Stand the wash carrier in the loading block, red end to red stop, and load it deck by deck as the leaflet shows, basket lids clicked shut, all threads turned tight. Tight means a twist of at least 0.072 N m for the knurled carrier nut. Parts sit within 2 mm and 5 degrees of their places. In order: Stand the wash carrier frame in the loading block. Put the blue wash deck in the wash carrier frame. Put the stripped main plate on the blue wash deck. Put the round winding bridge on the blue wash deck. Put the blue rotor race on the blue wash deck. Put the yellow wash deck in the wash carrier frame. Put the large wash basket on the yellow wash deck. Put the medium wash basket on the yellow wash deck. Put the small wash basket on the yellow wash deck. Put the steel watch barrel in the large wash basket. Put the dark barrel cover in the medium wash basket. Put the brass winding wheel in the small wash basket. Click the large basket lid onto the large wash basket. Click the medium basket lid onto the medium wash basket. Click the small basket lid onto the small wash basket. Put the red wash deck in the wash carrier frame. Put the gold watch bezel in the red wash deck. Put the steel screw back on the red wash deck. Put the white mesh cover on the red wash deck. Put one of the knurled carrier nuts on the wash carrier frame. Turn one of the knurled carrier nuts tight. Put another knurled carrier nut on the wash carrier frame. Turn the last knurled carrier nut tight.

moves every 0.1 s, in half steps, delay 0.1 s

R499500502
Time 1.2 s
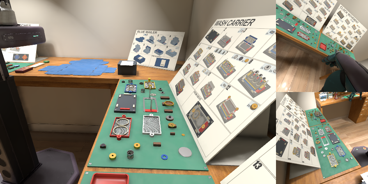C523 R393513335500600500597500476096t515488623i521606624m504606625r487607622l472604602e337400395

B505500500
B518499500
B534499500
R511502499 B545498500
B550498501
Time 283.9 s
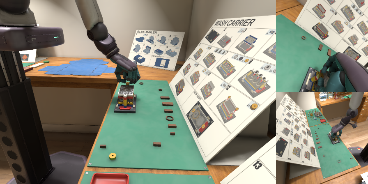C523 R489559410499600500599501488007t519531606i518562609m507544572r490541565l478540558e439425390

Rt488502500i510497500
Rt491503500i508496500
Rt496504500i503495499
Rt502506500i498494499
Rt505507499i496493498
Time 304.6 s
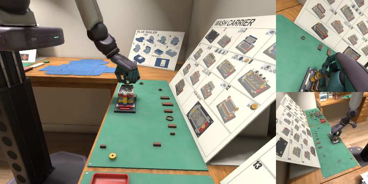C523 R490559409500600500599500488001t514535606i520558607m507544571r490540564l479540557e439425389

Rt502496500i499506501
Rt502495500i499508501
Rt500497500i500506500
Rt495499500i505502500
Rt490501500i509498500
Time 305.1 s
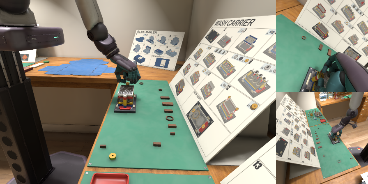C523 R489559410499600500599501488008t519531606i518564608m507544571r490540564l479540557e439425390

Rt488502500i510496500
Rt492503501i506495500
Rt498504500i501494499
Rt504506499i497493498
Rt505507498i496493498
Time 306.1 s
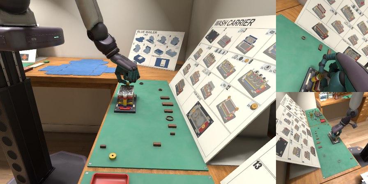C523 R490559409500600500599500488000t508536606i526557608m507544571r490540564l479540557e439425390

Rt508503498i496497498
Rt509503498i496497498
hold
Rt507504498
Rt503497500i499504501
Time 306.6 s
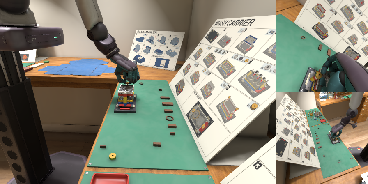C523 R489559409500600500599501488000t516535606i519557607m507544571r490540564l479540557e439425389

Rt502496500i499508501
Rt501495500
Rt497497500i502504500
Rt491500500i507500500
Rt488502501i510497500
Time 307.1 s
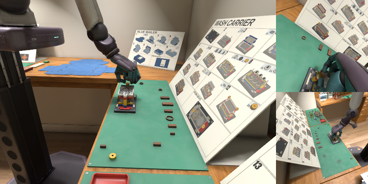C523 R489559410499600500599501488008t518531606i518564608m507544571r490540564l479540557e439425390

Rt491503501i509496500
Rt496504500i504495500
Rt502506499i499493499
Rt505507498i496492498
Rt505505499i495494498
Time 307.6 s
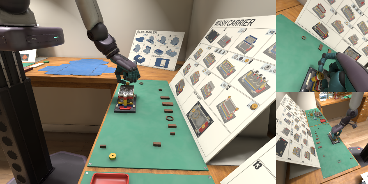C523 R489559409499600500599501488001t507535606i528558608m507544571r490540564l479540557e439425390

hold
Rt505503499
Ri497496498
Rt506503498i497497498
Rt506503498
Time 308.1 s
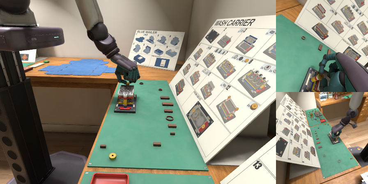C523 R490559409500600500599500488000t508536607i525557608m507544571r490540564l479540557e439425390

Rt506503498
R496502502t506503498i498497498
Rt506503498
Rt503498500i499502500
Rt502497500i501504500
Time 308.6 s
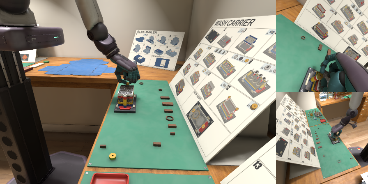C523 R490559409500600500599500488001t510535606i522558608m507544571r490540564l479540557e439425389

Rt501496500i501505500
R497498503t499498500i502504500
Rt497499500i504501500
Rt495501500i506498500
Rt495502500i505497500
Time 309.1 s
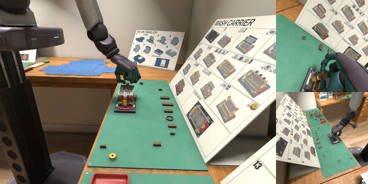C523 R489559410499600500599501488007t511532606i524563607m507544571r490540564l479540557e439425390

Rt497503500i502496500
Rt501505499i498495499
Rt504507499i495493499
Rt505507499i496494499
Rt505504500i497496499
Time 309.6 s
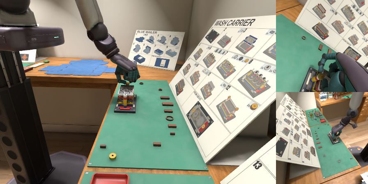C523 R489559410499600500599501488000t507536606i527557607m507544571r490540564l479540557e439425390

hold
Rt505503498
hold
Rt505503498i497496497
Ri497497498
hold
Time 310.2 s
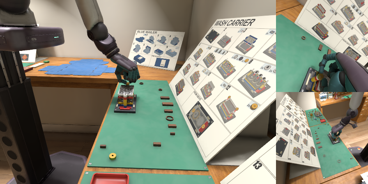C523 R490559409500600500599500488000t508536606i525557608m507544571r490540564l479540557e439425390

Rt505503498
hold
Rt501498500i501502500
Rt500497500i503505500
hold
Rt498498500i503503500
